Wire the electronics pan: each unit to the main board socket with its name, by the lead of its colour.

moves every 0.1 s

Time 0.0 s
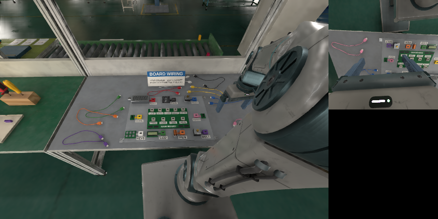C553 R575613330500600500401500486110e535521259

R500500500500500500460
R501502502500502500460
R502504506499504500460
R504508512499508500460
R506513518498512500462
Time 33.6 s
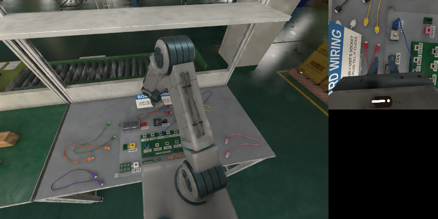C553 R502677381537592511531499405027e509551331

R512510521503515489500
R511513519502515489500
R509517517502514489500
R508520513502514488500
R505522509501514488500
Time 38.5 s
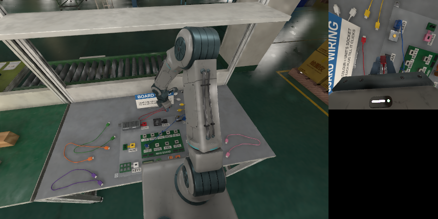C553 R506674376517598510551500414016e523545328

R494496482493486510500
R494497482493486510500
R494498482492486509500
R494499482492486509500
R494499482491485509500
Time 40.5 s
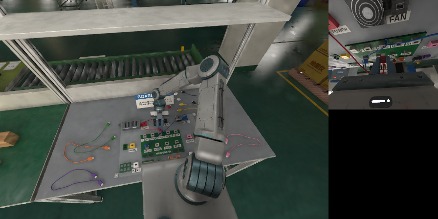C553 R495686344504577436600500506016e551579351

R500509499492490499500
R500506500495493499500
R500503500497496500500
R500501500
hold
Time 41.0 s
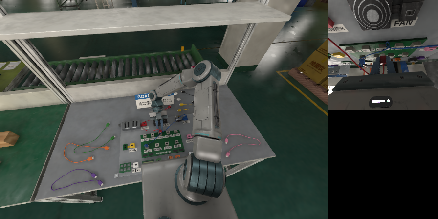C553 R495689344510572431599500515016e547586355

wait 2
R498500502500499500500
R495502504
R495504504500499500500
R497506502500499500500
R499507501500499500500
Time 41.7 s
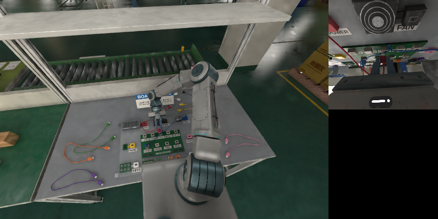C553 R493690345512572431599500517016e545588356

R500506500500499500500
R502504498
R504501497
R506500496
R506500496
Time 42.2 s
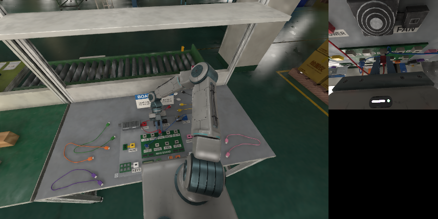C553 R495692344512572432598500518016e545589356

R505500495
R504500496
R500500500
R496500504
R496500504
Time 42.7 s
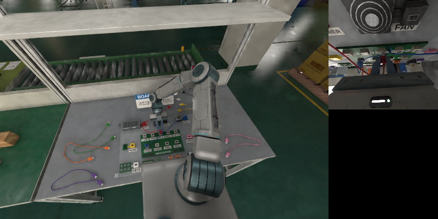C553 R495692344512572431598500518016e545589356

R498500502
R500501500
R500502500
R500504500
R500506500
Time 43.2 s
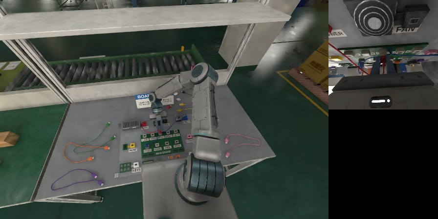C553 R495693344512572431598500518016e545590356

R500510500502500500500
R500515500503500500500
R500515500
R500514500503500501500
hold
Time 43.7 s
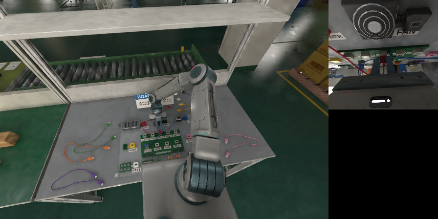C553 R494695345513572431598500518017e544591358

R500513500
R500507500502500500500
R500502500501500500500
R500501500500500500500
R500500500
hold
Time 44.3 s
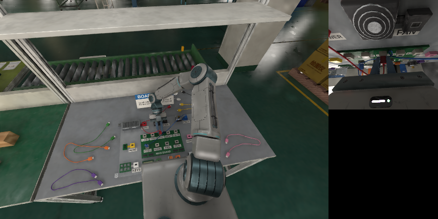C553 R495695344513571431598500518016e544591357

hold
R500500500500500500511
hold
hold
hold
R499499502
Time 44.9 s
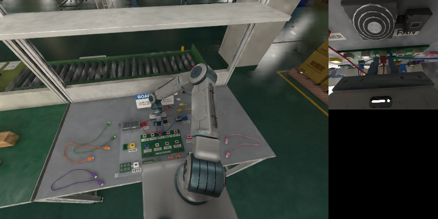C553 R495695344513572431598500518027e544591357

R499495505
R499490508501500500500
R498486510503501500500
R498482511505503501500
R498480509508506502500
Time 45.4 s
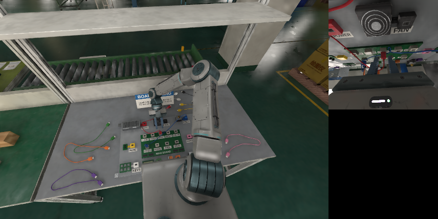C553 R494687349510576435599500514027e545586355

R499479507511508502500
R500479505513509501500
R500480506514509501500
R501482510515509501500
R503486515515510500500
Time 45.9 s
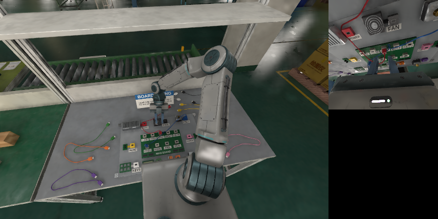C553 R494677354499590457600500497027e550567345

R503490518515510499500
R504494520515509499500
R504496521515509498500
R504498521515510497500
R504499521515510497500
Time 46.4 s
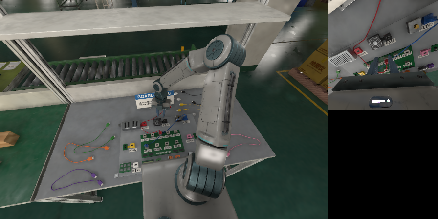C553 R496674365497599484598499479027e548555337

R505500522515509497500
R505501522515509496500
R504501522515510495500
R504501521515510495500
R505502521514509494500
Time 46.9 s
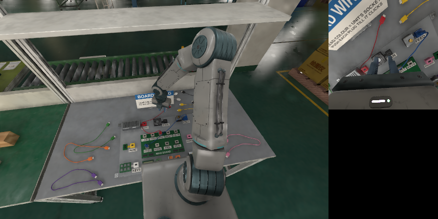C553 R499675377505599512592500461027e535547331

R505502521514509494500
R504503521514510493500
R504504521514510492500
R505505521513510492500
R505507521513510492500
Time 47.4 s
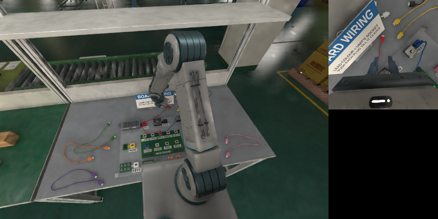C553 R502677388523591534583500445027e515548329

R505509520513510491500
R504511519513509490500
R504513516512509490500
R503515514512510490500
R503518511512510489500
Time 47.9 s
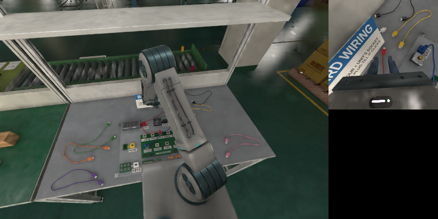C553 R503684397546576547572500430027e496559333

R502521508511510489500
R501519504510509489500
R501516502509508489500
R500512500508507490500
R500508500506506493500e487523503
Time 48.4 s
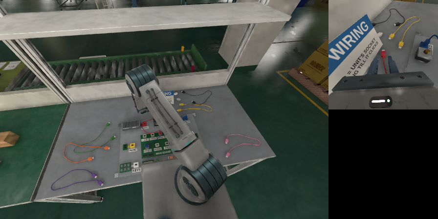C553 R504693399566557549560500420027e481578336

R500504500504504495500e494514503
hold
hold
R500500500500500500500
hold
hold
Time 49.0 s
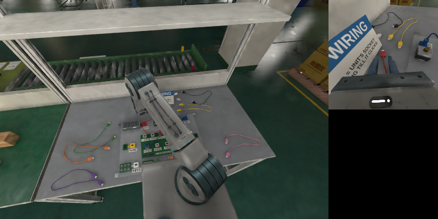C553 R504694399569553549558500418027e479582337

R504501502
R508503506
R512505509500501500500
R513507510
R513509509
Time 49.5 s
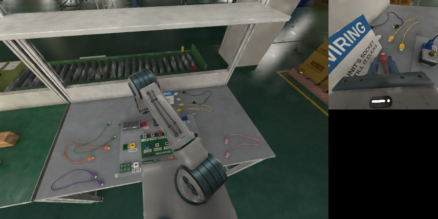C553 R509696403570553548557500418027e481585339

R512510508501500499500
R509509506
R505508504
R503505502
R501503501
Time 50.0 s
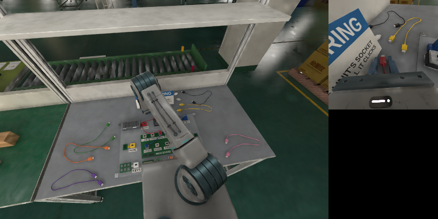C553 R512700405570552549557500418027e482590342

hold
R500500500
R500500500500500500473
hold
hold
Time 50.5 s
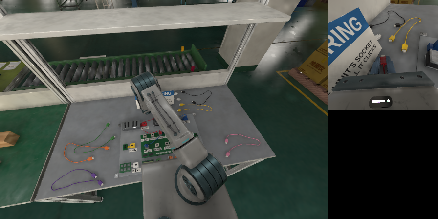C553 R512701405570552549557500418016e482590342

hold
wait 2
R500495500
R500489500499499501500
R500481499498497504500
R500476499496496506500
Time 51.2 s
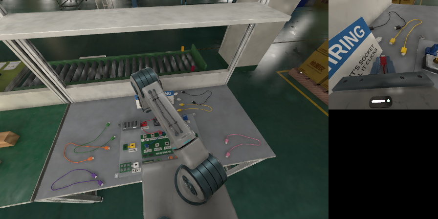C553 R512695405567556550560500420016e484584341

R498472498494494507500
R496471496492492509500
R492472493490490511500
R489473490490490511500
R486477487489490510500
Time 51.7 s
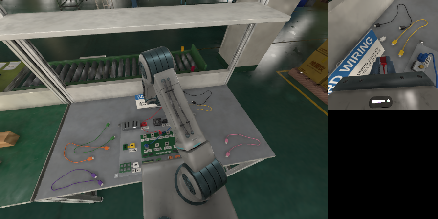C553 R508679402547574548572500431016e496561334

R483481485489489510500
R480486483488489510500
R479490481488490509500
R478494481487490509500
R477496480487489509500
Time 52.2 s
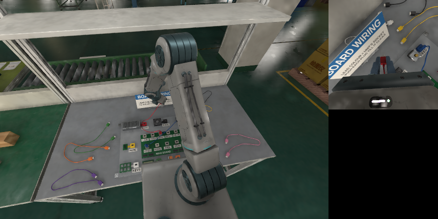C553 R498674393526589538584500445016e510549329

R478498480487489508500
R477499480486490507500
R477499481486490506500
R478499480486489506500
R477500480486489506500
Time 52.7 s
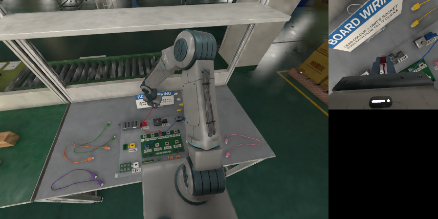C553 R484672381506599515594500465016e523548332

R477500480485490505500
R477502480485490504500
R478504480485489504500
R479507481485489504500
R480511482485490503500
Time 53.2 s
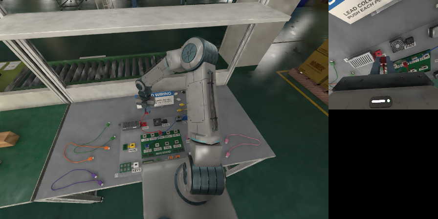C553 R473674371498600490599500483016e529557341

R482517485485490502500
R485522487485489501500
R490526491485489500500
R494526495486490500500
R497521498486491500500
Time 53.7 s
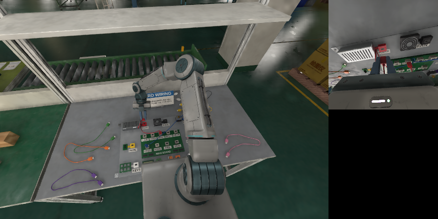C553 R466687365502592460600500504016e527578353

R500515499487491499500
R501510500491493499500
R500506500494495499500
R500503500496497499500
R500502500498498500500
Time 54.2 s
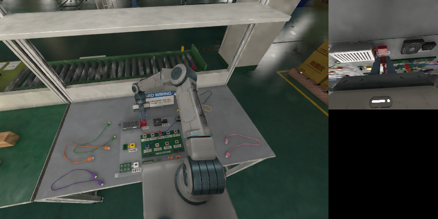C553 R466691365508585448599500515016e523591357

hold
R500499500500500500500
hold
R500500500
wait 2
R500503500496501499500
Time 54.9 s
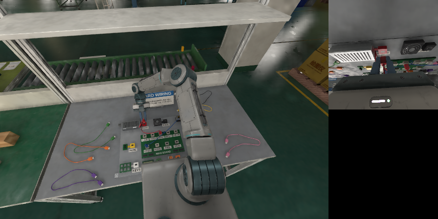C553 R466691365508585448599500515016e523592357

R500506500493501499500
R500507501
R500506501
R500504500500500500500
R500504500
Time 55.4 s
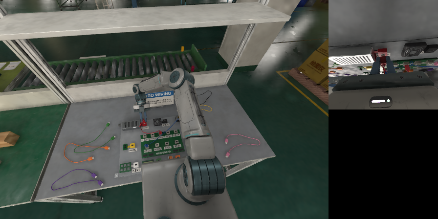C553 R466694365508581442599500514016e522597358

R500505500
R500506500
R500510500501500500500
R500515500502500500500
R500516500503500501500
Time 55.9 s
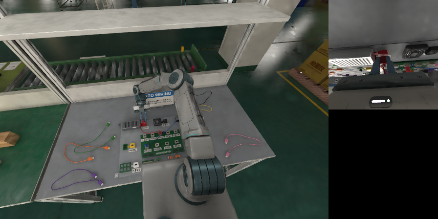C553 R465697366508581442599500514016e520599359

R500514500
hold
R500513500
R500507500501500500500
R500502500500500500500
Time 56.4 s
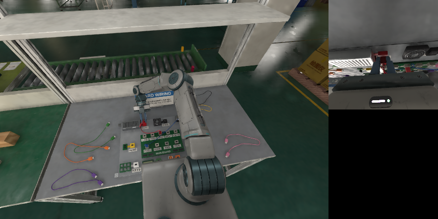C553 R465697366508581442599500514016e520600359

R500501500
hold
hold
R500501500500500500511
hold
hold
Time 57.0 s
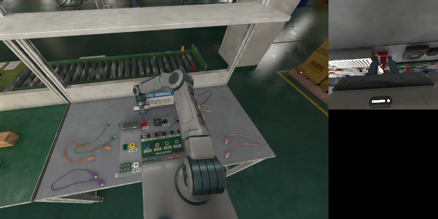C553 R466697365508581442599500514027e521599359

hold
R500497502
R500494505
R499490506501501500500
R499488507501503500500
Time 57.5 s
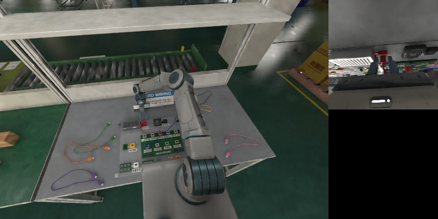C553 R466695366508581442599500514027e521598358

R499487507502506500500
R499487506503509500500
R500486505504512500500
R500485504505516500500
R500485503506518500500
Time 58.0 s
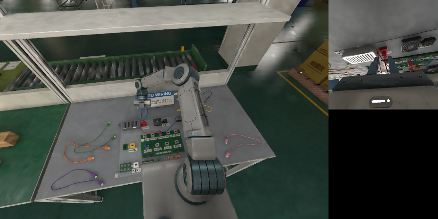C553 R465687370497585447600500494027e526589357

R500485503506518499500
R500485503506518499500
R501485503506518499500
R503486503506518498500
R506487504505518497500
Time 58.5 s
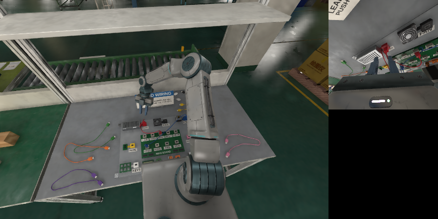C553 R465679372483591461592500461027e533575351

R509489505505518497500
R512492506505518497500
R512494506505518497500
R512495506505517496500
R513496506505517496500
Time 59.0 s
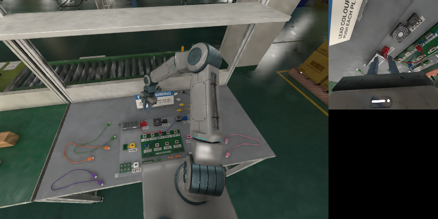C553 R471675375478595477573500432027e536563344

R514497506504518496500
R514498507504518495500
R513499507503518494500
R513499507503518494500
R514500507503518495500
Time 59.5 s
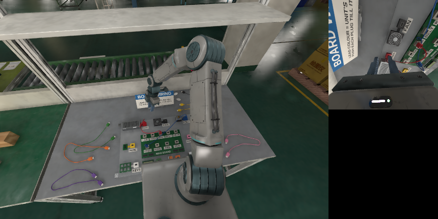C553 R479674378482598491546500411027e533554338

R514500506503517495500
R514500506502518494500
R514500507501518493500
R514501507501518494500
R514500507501518494500
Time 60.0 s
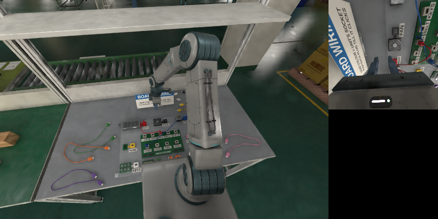C553 R486674382490599498516500401027e526550334

R514500506501517493500
R514501506500517493500
R514501506499518494500
R514501507499518494500
R514501507499518494500
